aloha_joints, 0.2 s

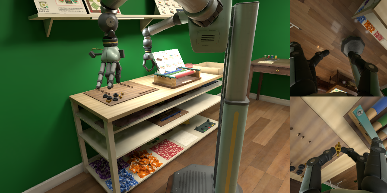R joints 98 66 -119 81 -70 8 -94, 497 -522 163, -3 1 -100, -95 -32 2, 11, tips 0 -16 144, 23 89 140, 0 13 146, -23 77 145. L joints 132 67 -132 122 -79 11 -129, 425 368 300, 0 0 -100, 0 -100 0, 50, tips 0 35 145, 23 -98 133, 0 -33 147, -23 -99 133. Torso joints 850. Base. Camera 92 1072 503, 26 -90 -34, -96 -26 -5
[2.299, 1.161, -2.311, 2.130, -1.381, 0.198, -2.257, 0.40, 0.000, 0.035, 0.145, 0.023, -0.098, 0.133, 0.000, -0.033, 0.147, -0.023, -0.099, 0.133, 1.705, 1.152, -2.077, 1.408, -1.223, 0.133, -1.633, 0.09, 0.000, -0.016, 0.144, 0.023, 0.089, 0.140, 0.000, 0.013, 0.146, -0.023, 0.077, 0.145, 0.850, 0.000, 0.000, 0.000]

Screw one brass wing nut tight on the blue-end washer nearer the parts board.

[2.299, 1.161, -2.311, 2.130, -1.381, 0.197, -2.257, 0.40, 0.000, 0.035, 0.145, 0.023, -0.102, 0.129, 0.000, -0.033, 0.147, -0.023, -0.102, 0.129, 1.757, 1.228, -2.127, 1.350, -1.236, 0.141, -2.066, 0.00, 0.000, -0.007, 0.141, 0.023, 0.089, 0.140, 0.000, -0.003, 0.139, -0.023, 0.078, 0.145, 0.850, 0.000, 0.000, 0.000]
